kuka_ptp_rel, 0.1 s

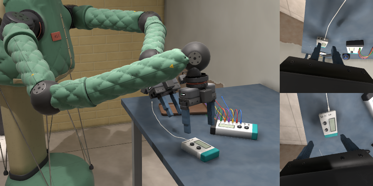R joints 63 45 -38 69 51 -104 45, 948 -591 107, 13 -10 -99, 61 79 0, 90. L joints 91 -11 -99 68 60 -52 56, 848 -468 90, 53 -42 -74, 61 79 -1, 35. Torso joints 568. Camera 1043 -1530 536, -27 90 -33, 96 29 -1

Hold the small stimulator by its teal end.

R: PTP_REL {A1 0.03, A2 -0.71, A3 -0.42, A4 -1.43, A5 -0.42, A6 1.09, A7 -0.38}
L: PTP_REL {A1 -1.48, A2 -0.67, A3 0.37, A4 -1.71, A5 -0.87, A6 0.35, A7 -0.93}
SET_torso({t1 6.7})
